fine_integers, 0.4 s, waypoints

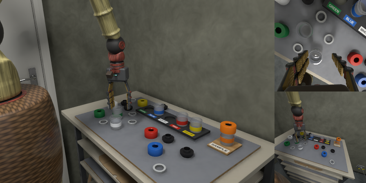R 526 76 973, 1 -1 -100, 56 -83 1, 72. Base. Camera -14 -751 1360, 58 75 -31, 78 -62 -3
52625,7646,97344,29922,9239,168,7213,0,0,0

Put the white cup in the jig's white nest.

49918,8201,95562,29967,9262,44,7211,8,8,1
